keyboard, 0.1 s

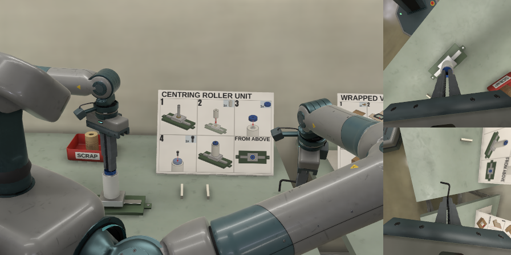R 319 625 976, 8 93 37, 19 -37 91, 4. L -224 655 1084, 0 100 0, -81 0 59, 9. Base. Camera 1625, 1 43 90, 100 -3 0

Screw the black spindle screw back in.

R> x4 L> e12 x8
